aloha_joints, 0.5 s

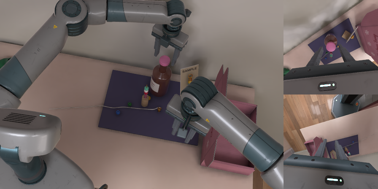R joints 118 52 -91 131 -63 95 -100, 416 -237 416, 0 0 -100, 0 100 0, 36. L joints 98 5 -101 59 102 -85 53, 729 -5 269, 0 0 -100, 1 -100 0, 68. Torso joints 762. Base. Camera -25 -303 1411, 43 22 -88, 55 -83 7
[1.710, 0.091, -1.764, 1.036, 1.784, -1.483, 0.929, 0.53, 2.064, 0.910, -1.582, 2.287, -1.095, 1.659, -1.745, 0.28, 0.762, 0.000, 0.000, 0.000]

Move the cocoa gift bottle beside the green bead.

[1.674, 0.092, -1.773, 1.047, 1.750, -1.449, 0.942, 0.53, 2.064, 0.911, -1.582, 2.288, -1.095, 1.659, -1.745, 0.28, 0.762, 0.000, 0.000, 0.000]
